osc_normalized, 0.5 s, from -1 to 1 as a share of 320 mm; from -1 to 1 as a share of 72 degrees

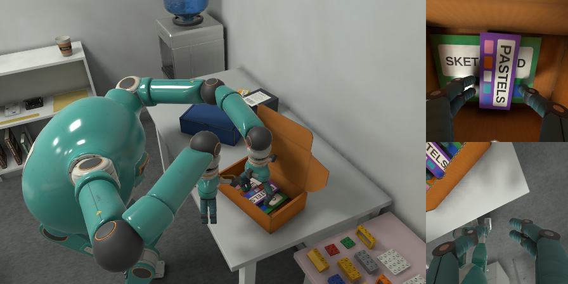R 403 -252 121, 0 0 -100, 1 -100 0, 42, tips 0 -30 146, 12 29 147, -12 29 146. L 549 -110 32, 0 1 -100, 65 -76 -1, 73, tips 0 45 145, 12 -44 147, -12 -45 147. Base. Camera 456 -877 855, -4 79 -62, 100 2 -4

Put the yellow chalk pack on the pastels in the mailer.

[0.000, 0.000, 0.000, 0.000, 0.000, 0.000, 0.34, 0.000, 0.000, 0.000, 0.000, 0.000, 0.000, 0.000, 0.000, 0.000, -0.129, 0.103, 0.264, -0.002, 0.007, 0.059, -0.26, 0.000, 0.011, 0.000, 0.000, -0.009, 0.000, 0.000, -0.008, 0.000, 0.000, 0.000, 0.000]
